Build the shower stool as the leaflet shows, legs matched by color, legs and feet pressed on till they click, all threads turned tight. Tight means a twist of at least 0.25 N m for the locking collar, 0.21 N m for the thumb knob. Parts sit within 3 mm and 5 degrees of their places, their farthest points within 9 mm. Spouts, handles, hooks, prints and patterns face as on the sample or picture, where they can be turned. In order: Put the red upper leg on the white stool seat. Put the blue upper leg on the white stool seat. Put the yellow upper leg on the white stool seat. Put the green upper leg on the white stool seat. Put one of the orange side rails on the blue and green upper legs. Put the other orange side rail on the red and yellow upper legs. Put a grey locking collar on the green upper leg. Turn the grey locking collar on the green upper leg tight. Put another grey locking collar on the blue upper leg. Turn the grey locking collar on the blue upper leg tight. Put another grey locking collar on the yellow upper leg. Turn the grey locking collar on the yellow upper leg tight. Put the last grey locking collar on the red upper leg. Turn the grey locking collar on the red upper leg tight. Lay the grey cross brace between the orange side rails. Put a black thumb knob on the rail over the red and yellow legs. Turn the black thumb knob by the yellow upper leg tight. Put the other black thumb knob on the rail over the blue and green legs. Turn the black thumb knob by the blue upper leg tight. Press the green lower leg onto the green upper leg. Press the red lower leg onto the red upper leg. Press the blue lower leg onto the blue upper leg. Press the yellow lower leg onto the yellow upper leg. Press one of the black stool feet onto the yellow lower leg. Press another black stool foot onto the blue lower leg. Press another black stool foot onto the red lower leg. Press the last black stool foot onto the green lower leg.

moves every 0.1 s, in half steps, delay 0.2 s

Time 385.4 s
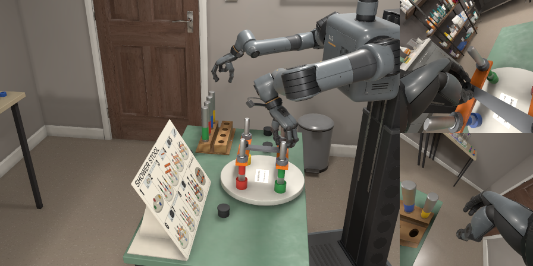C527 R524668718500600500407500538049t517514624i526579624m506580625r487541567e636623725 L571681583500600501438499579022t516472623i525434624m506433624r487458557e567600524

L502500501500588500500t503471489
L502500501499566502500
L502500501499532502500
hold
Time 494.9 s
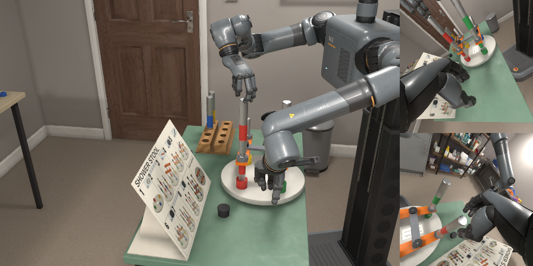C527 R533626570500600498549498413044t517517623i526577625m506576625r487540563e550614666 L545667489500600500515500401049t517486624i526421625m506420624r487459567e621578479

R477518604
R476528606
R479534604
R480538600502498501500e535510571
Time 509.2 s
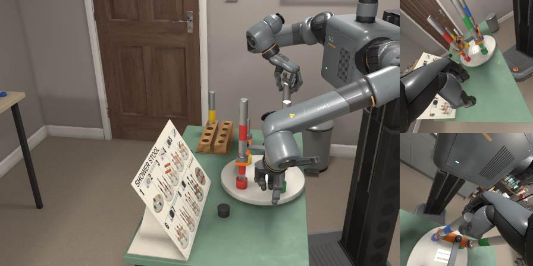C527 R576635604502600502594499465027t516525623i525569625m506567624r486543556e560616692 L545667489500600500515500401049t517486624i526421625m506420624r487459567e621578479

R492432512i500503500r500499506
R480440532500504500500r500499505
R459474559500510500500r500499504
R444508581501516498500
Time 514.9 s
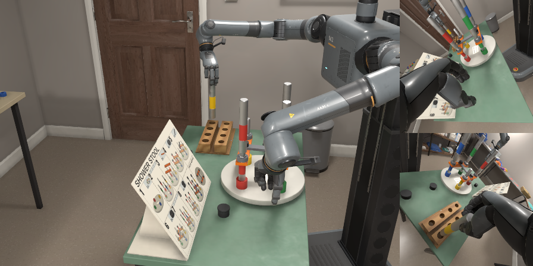C527 R511659692500600500516500401020t516529623i525564624m506566624r487540559e591610722 L545667489500600500515500401049t517486624i526421625m506420624r487459567e621578479

R531448413t504530488m500483493r500501499
R530452415i499484494
R531452413
R533452414
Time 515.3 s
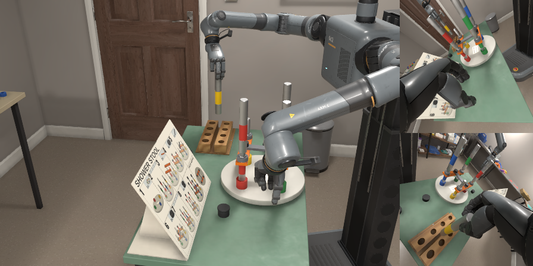C527 R518647675500600501516501401019t517529623i525564624m506566624r487541557e594605724 L545667489500600500515500401049t517486624i526421625m506420624r487459567e621578479

R531452413498500499500
R531454413e480494492
R531454413499500498500e471494487
R531454413t504529489r500501500e469498486
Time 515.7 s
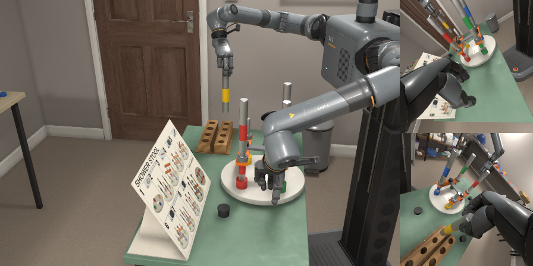C527 R525636656500600501516501401019t517529623i525564624m506566624r487542557e592603724 L545667489500600500515500401049t517486624i526421625m506420624r487459567e621578479

R531454413e460500480
R531456413498500499500e460502480
R533458412
R533462414
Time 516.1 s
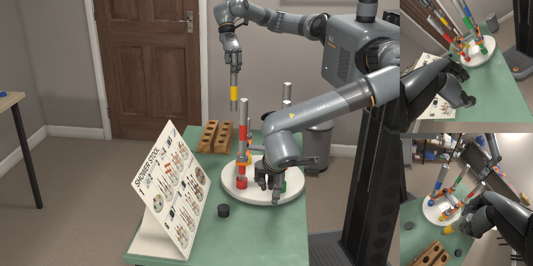C527 R532626637501600501516501401020t517529623i525564624m506566624r486543557e585602720 L545667489500600500515500401049t517486624i526421625m506420624r487459567e621578479

R528470421498500499500
R522482434
R516498453
R511508470i499485495m500484493
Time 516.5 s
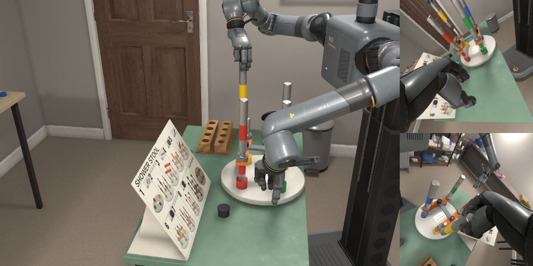C527 R539618618502600501516500401020t517529623i525564624m506566624r486543557e574602713 L545667489500600500515500401049t517486624i526421625m506420624r487459567e621578479

R506506487
R502502499
Rt504529489
R500500500498500499500
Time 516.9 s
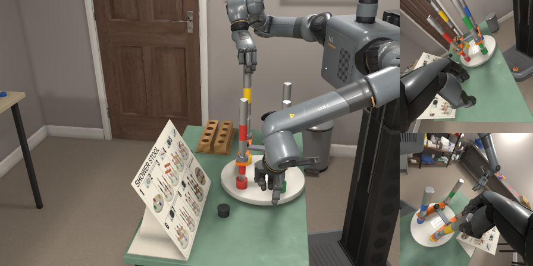C527 R542619611502600500516500401020t517529623i525564624m506566624r486543557e570603709 L545667489500600500515500401049t517486624i526421625m506420624r487459567e621578479

R500502500
R502506501
R502508501
R502510501
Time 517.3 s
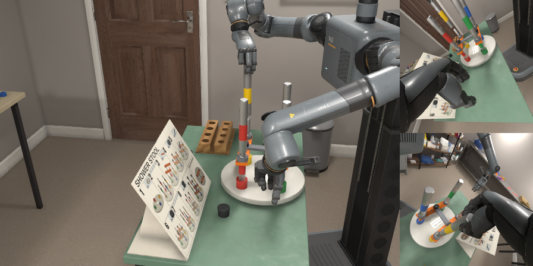C527 R542619611502600499516499401020t517529623i525564624m506566624r486543557e570604709 L545667489500600500515500401049t517486624i526421625m506420624r487459567e621578479

R502510501
R502510501
R502512501
R499512502
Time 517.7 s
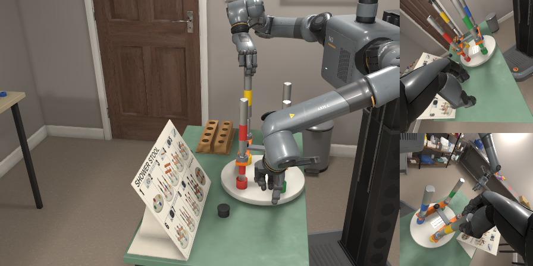C527 R542621611502600499516499401020t517529623i525564624m506566624r486543557e571605710 L545667489500600500515500401049t517486624i526421625m506420624r487459567e621578479

R499510502
R500510500
R502510499499500502500
R504510499
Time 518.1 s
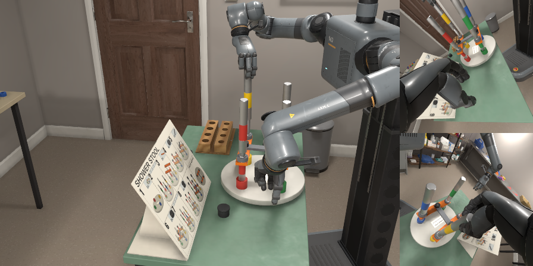C527 R542624611502600499516499401020t517529623i525564624m506566624r486543557e572606710 L545667489500600500515500401049t517486624i526421625m506420624r487459567e621578479

R504510501501500502500
R502510501
R502510499
R504512499499500502500
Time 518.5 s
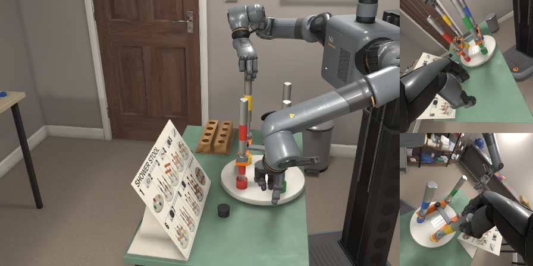C527 R543626611501600499516499401020t517529623i525564624m506566624r486543557e572606711 L545667489500600500515500401049t517486624i526421625m506420624r487459567e621578479

R504510501
R502510501
R500510500
R500512500
